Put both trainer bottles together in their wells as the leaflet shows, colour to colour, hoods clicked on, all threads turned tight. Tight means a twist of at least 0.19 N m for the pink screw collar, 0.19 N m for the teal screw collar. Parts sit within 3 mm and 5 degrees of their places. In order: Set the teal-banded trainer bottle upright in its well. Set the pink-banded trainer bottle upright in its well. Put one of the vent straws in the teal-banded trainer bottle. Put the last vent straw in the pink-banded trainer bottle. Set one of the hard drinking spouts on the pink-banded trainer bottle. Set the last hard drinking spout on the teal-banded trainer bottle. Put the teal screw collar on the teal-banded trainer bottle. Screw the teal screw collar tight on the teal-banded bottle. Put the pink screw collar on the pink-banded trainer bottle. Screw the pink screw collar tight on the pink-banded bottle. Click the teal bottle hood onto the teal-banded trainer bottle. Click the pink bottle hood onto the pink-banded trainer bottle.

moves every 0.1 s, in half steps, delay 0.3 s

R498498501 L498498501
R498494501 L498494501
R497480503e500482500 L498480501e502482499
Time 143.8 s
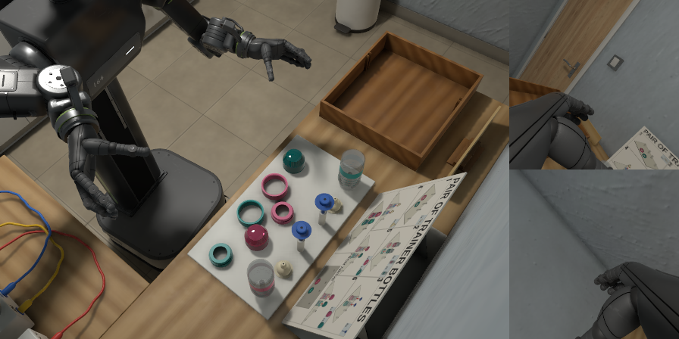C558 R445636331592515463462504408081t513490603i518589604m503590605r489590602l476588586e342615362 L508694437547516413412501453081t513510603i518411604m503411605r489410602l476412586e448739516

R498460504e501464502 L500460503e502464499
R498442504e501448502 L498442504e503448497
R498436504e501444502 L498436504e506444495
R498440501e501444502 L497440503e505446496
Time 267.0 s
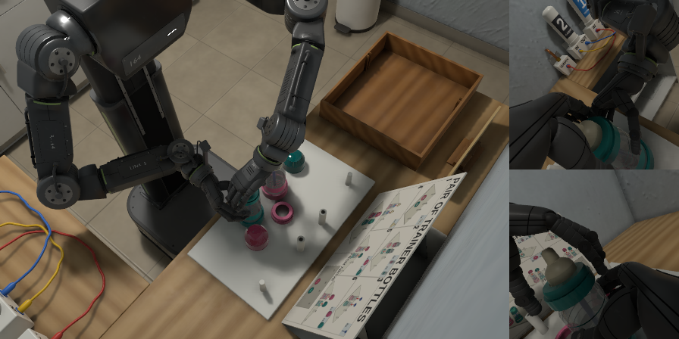C558 R480743376594534493492500400054t513506604i518572605m503572606r489571602l477567592e371720380 L481732377500600500586500552072t513503605i517419605m503418605r490417602l477418589e518668457

Rt500491499i500510500m500510500r500510500l500510498
Rt500490500i500512500m500512500r500511500l500511496
Rt500494501i500507500m500507500r500507500
Ri500501500m500502500r500502500l500505498
Rt500501500i500497500m500498499
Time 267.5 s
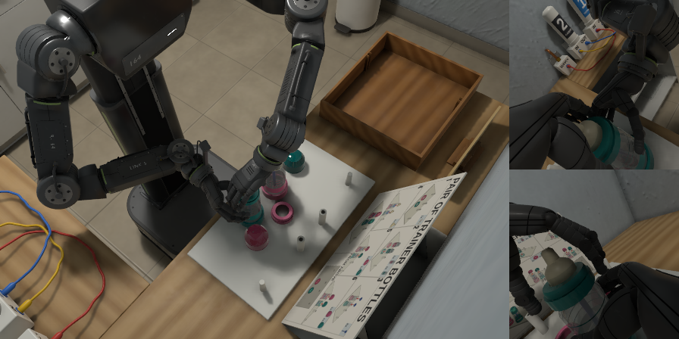C558 R480743377594534493492500400073t513497604i518583605m503582606r489582602l476579590e371720380 L481732377500600500586500552073t513503605i517418605m503418605r490417602l477418589e518668457

R496498502
R483494504t500501500e483500504
R468488504e464500514
R449480507e443500527
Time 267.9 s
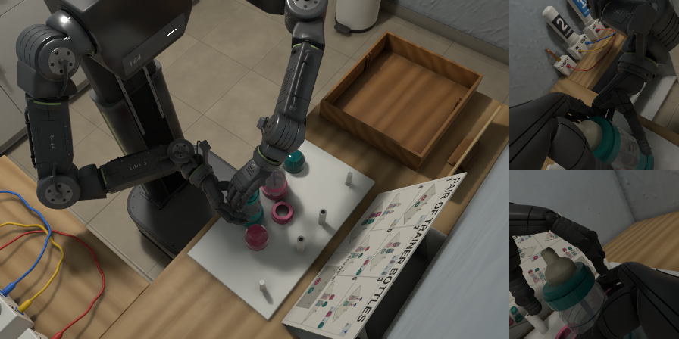C558 R480743377594534493492500400075t513495605i518583605m503583605r489584602l476583588e371719380 L481732377500600500586500552073t513503605i517418605m503418605r490417602l477418589e518668457

R438476508e430496535
R438476508e432492534
R444478507e441486520 L497494503
R445478506 L499476502e503478500
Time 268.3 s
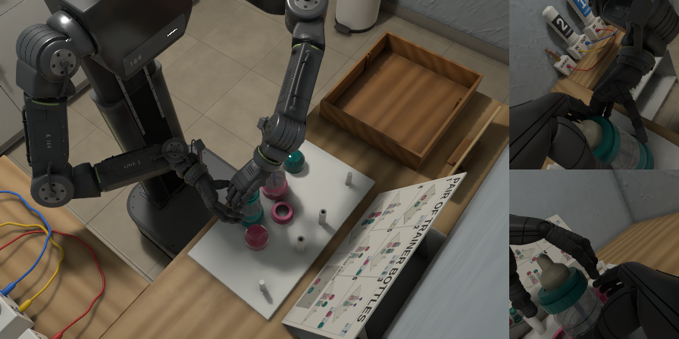C558 R474741377594534493492501400075t513495605i518583605m503583605r489584602l476583588e363719384 L481732377500600500586500552073t513503605i517418605m503418605r490417602l477418589e518668457

R441472507 L500452503
R441460510498504499500e447476513 L503424503500496500500
R452448517498508499500i500501500m500501500e456490530 L506410502500494500500
R484444528498512499500e488524563 L521412503500490500500
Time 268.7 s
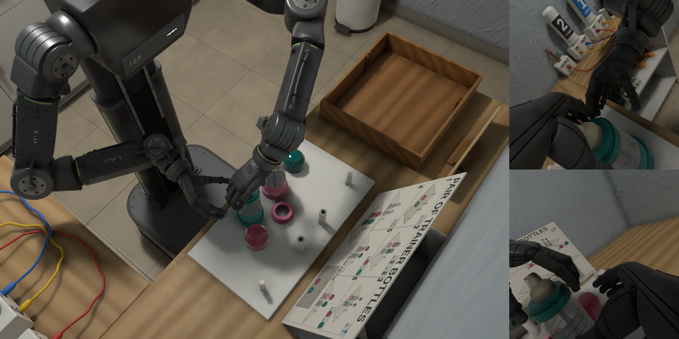C558 R464737378594534493492500400075t513495605i518583605m503583605r489584602l476583588e352716385 L481730377500600500586500552073t513503605i517418605m503418605r490417602l477418589e518665457

R520446544500514500500e527554597 L544430504500488500500
R561458560500512500500e570576618 L571464503500488500500
R587470574500510500500e600576633 L591494501500488500500
R597486580498508499500e611562629 L588530502500490500500
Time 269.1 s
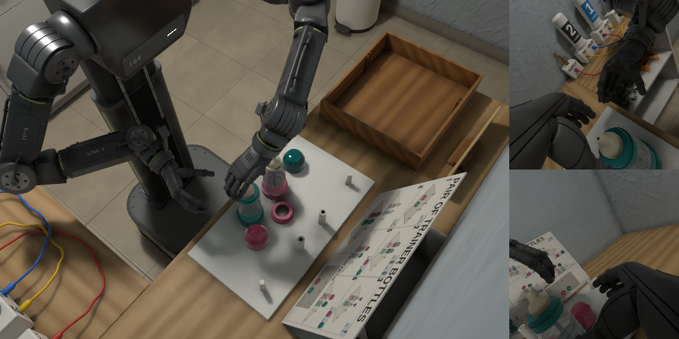C558 R457729381593534489488500401076t513495605i518584605m503584605r489584602l476584588e348717394 L483716377500600500584500555073t513503605i517418605m503418605r490417602l477418589e521657459

R594500578500508500500 L572558501500492500500
R576524565500506500500 L544590504500494500500
R556546548500508500500 L523610501500494497500
R531566529500508500500 L506620500500494497500e482566487
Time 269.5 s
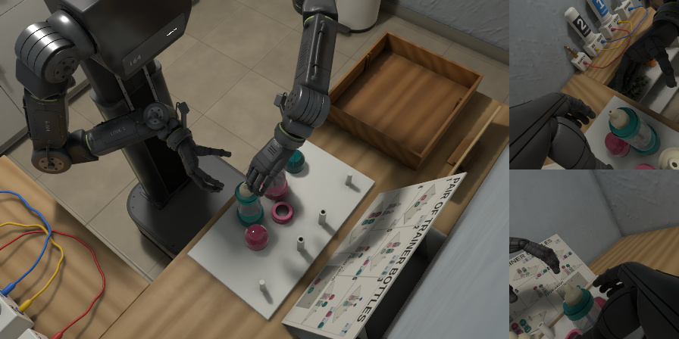C558 R474725394592534482481500402076t513495605i518584605m503584605r489584602l476584588e366729416 L498717377499600500579501561073t513503605i517418605m503418605r490417602l477418589e522659462

R512570513501508498500 L498618499e476564488
R502552504 L496600502498496499500e479554485
L497578503
R497508500500500500500 L497546503
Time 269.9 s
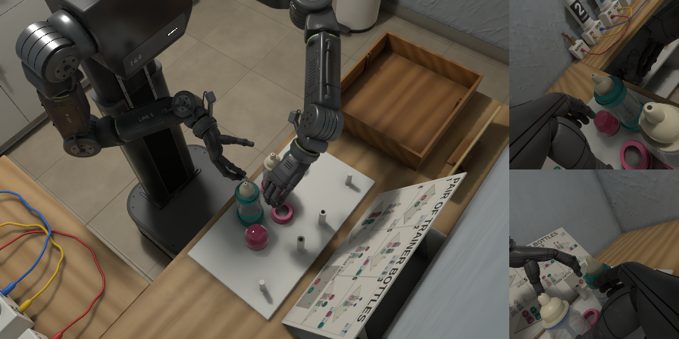C558 R481734400591534477476500403076t513495605i518584605m503584605r489584602l476584588e374731423 L502737377500600500577500563073t513503605i517418605m503418605r490417602l477418589e519671460

hold
hold
R499498502
hold
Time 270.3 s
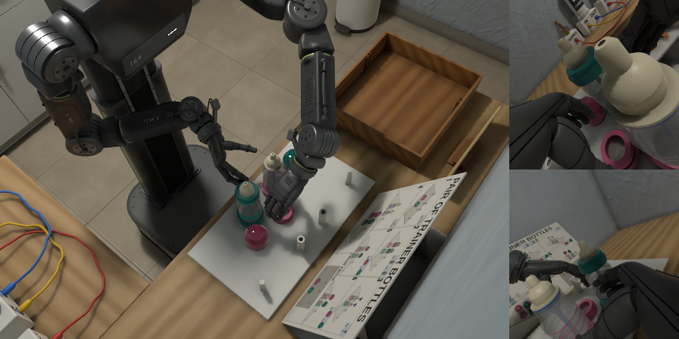C558 R481738400591534476475500403076t513495605i518584605m503584605r489584602l476584588e374731423 L501747377500600500577500564073t513503605i517418605m503418605r490417602l477418589e517676459

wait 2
L498498499
R497498500
hold
L497498500
R497500500
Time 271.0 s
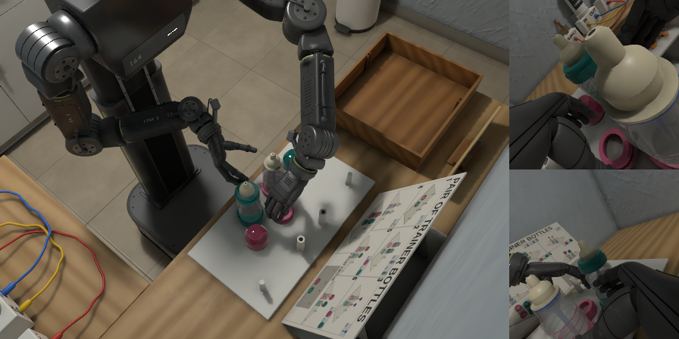C558 R481738400591534476475500403076t513495605i518584605m503584605r489584602l476584588e374731423 L502747377500600500577500564073t513503605i517418605m503418605r490417602l477418589e517676459

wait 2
L497514500
L497532500
L496550502
L499556502
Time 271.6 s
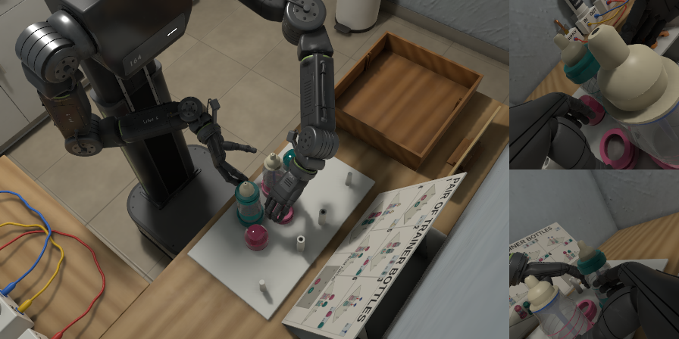C558 R481738400591534476475500403076t513495605i518584605m503584605r489584602l476584588e373730423 L501747377500600500577500564073t513503605i517418605m503418605r490417602l477418589e516677459

L499550502
L499538502
L499522502
hold
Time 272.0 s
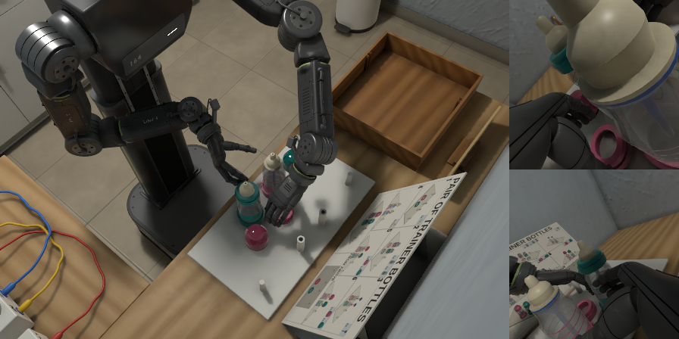C558 R481738400591534476475500403076t513495605i518584605m503584605r489584602l476584588e373731423 L501755377500600500577500564073t513503605i517418605m503418605r490417602l477418589e513683457

hold
Lt500499500i500503500m500503500r500503500l500502501
Lt500497500i500506500m500505500r500505500l500504502
hold
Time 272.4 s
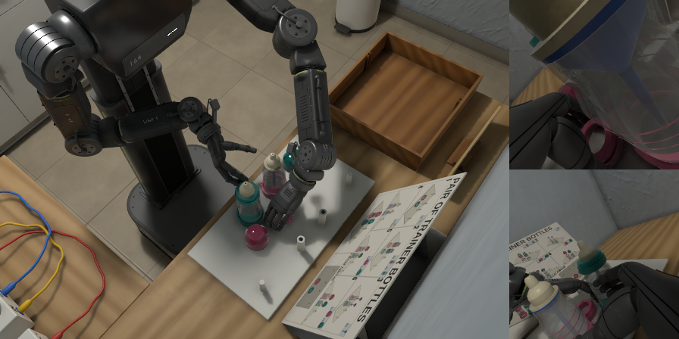C558 R481738400591534476475500403076t513495605i518584605m503584605r489584602l476584588e373730423 L501759377500600500577500564073t513503605i517418605m503418605r490417602l477418589e511685456

Lt500497500i500505500m500505500r500505500l500504502
Lt500497500i500506500m500505500r500505500l500504501
Lm500505500r500505500l500504501
Lt500497499i500505500m500505500r500505500l500506501
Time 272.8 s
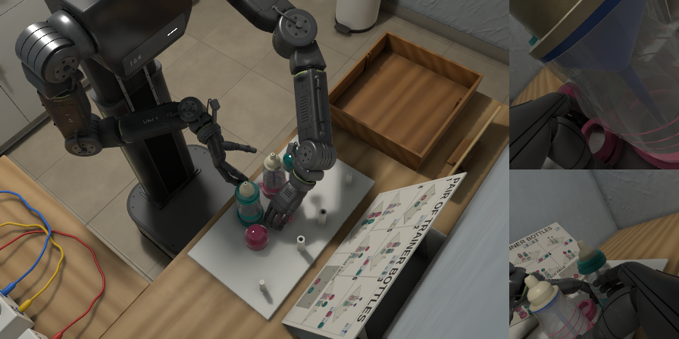C558 R481738400591534477475500403076t513495605i518584605m503584605r489584602l476584588e373730423 L501759377500600500577500564063t513500605i517425605m503424605r490423602l477422591e511685456

Li500505500m500505500r500505500l500506500
Lt499500500i500501500m500505500r500505500l500505500
Lt500502500m500505500r500505500l500504500
Li500499500m500502500r500505500l500505500
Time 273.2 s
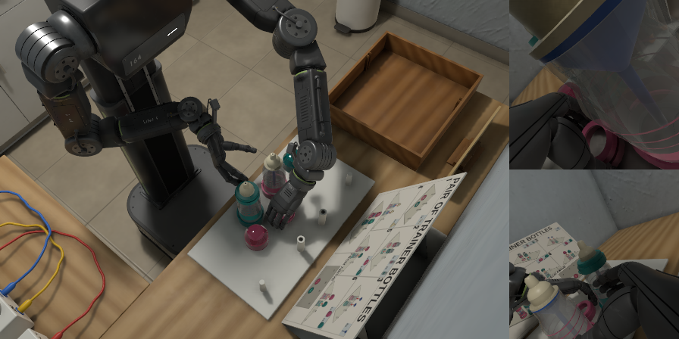C558 R481738400591534477475500403076t513495605i518584605m503584605r489584602l476584588e373730423 L501759377500600500577500564056t513498604i517430605m503430605r490430602l477430592e511685456

Lt500489500i500504500r500504500l500503500
Lt500481500i500507500m500501500
Lt501477499i500510499m500504499
L499494502t501480499m500506499
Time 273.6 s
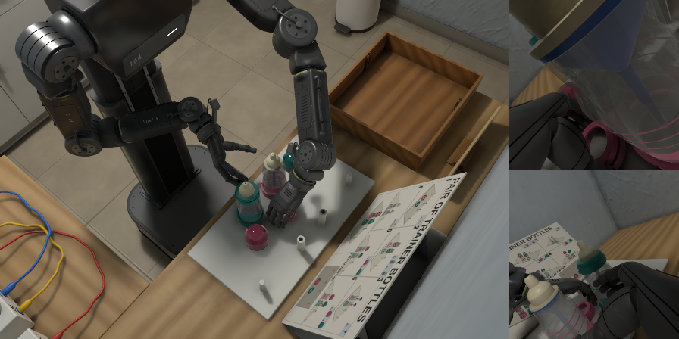C558 R481738400591534477475500403076t513495605i518584605m503584605r489584602l476584588e373730423 L501759377500600500577500564056t513499604i517430605m503432606r490435602l477435592e511685456

L499474502500496500500i500512499m501508499r500501500
L499448502500490500500
L497416503500480500500e544438525
L496396507500472500500e551418533
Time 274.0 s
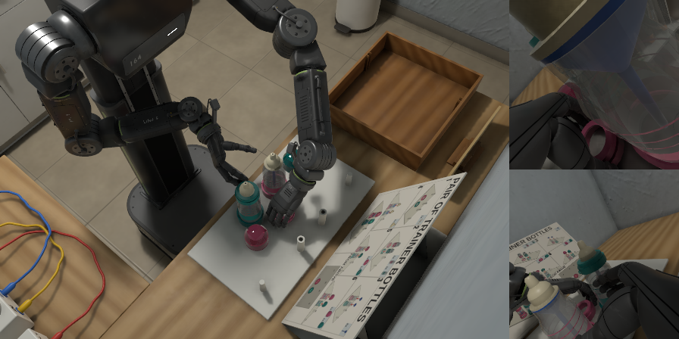C558 R481738400591534477475500403076t513495605i518584605m503584605r489584602l476584588e373731423 L501757377500600500576500565053t513495605i518430605m503430606r490436602l477435592e512684457

L495386512500464500500e551400539
L494384519502458501500e544394538
L492388525502454501500e536384538
L490392531500452503500
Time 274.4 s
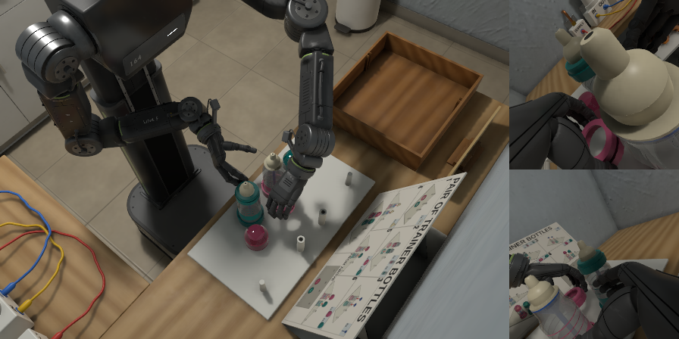C558 R481738400591534477475500403076t513495605i518584605m503584605r489584602l476584588e373730423 L501743377501600500566500575053t513496605i518431605m504431606r490436602l477435592e520671462

L488396532499452502500
L489396535500452503500
L489398535502452501500e491372532
L489398535502452501500e482380530
